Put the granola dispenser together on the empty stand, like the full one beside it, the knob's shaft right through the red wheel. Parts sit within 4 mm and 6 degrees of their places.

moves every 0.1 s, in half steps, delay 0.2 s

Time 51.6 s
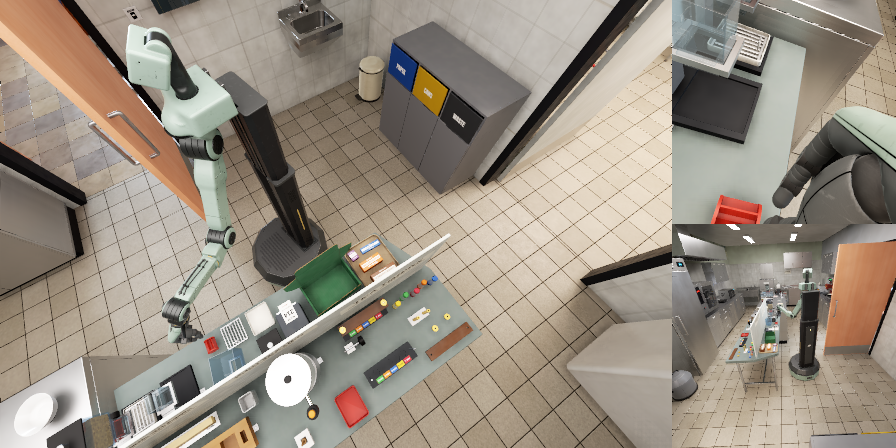C565 R337803260531594489408526470002t520541648i521572650m508552589r487548580e361767360

R495556476
R495566472
R499566474
R505558480
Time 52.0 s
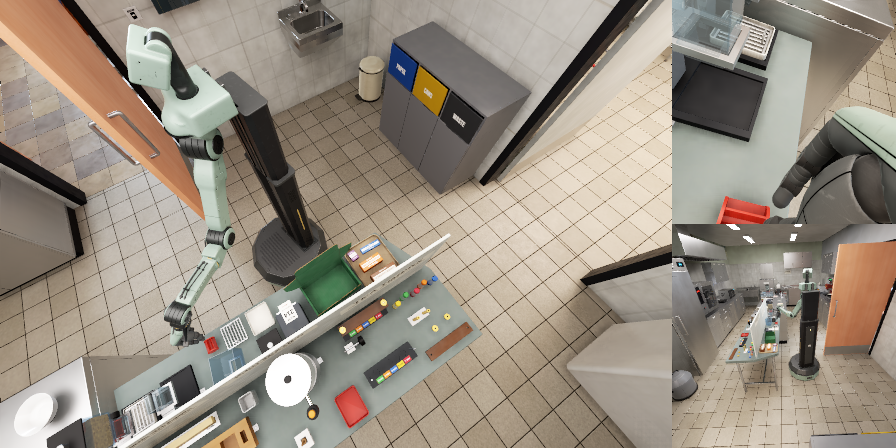C565 R337810257532594490409528470002t520541648i521572650m508553590r487548580e361766359

R510544490
R510528496
R506518498
R504508498
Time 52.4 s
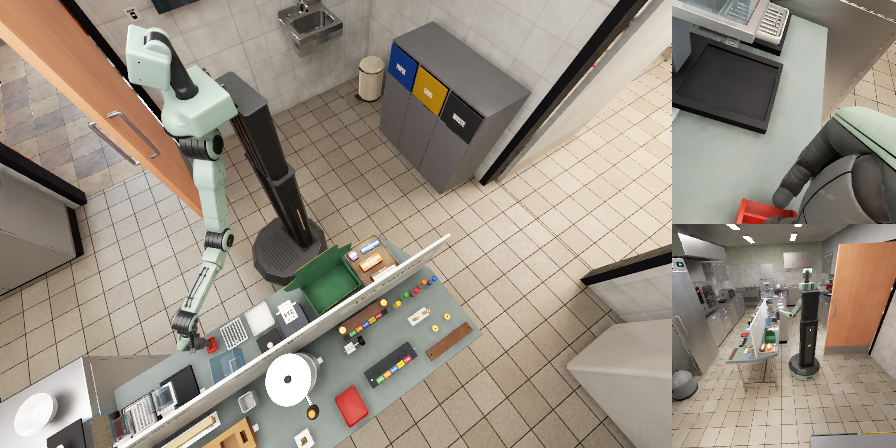C565 R337823252532594490409528470002t520541648i521572650m508553590r487548580e361764356

hold
R502504502t500499501
Ri499502500
hold
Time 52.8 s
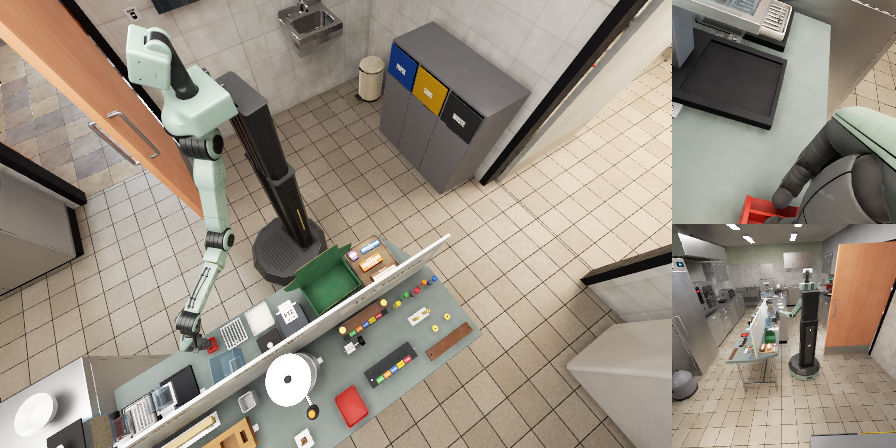C565 R338825252532594489409527470001t520541648i522571650m508553590r487548580e362765356

Rt500501500i500501500
Rt499504500i500498501
Rt499505500
Rt499499500i500497500
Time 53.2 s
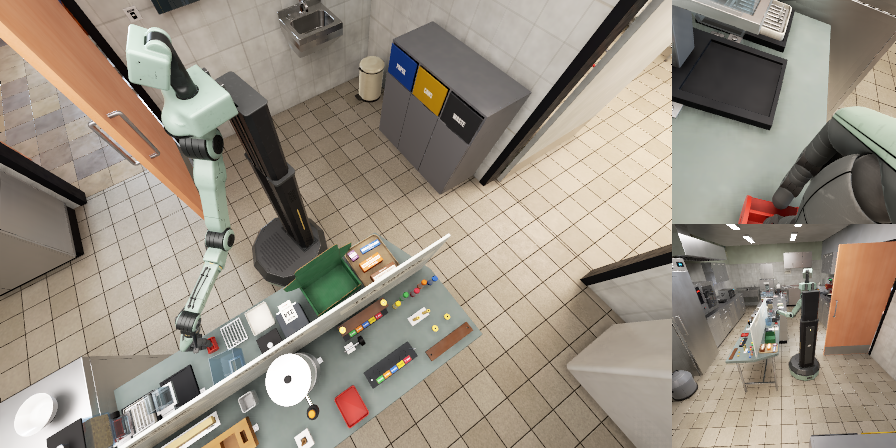C565 R338825252532594489409527470001t520542649i521571650m508553590r487548580e362765357

Ri501494500
hold
Rt500498500i501495500
Rt501506499i501496498m500500499r500500499
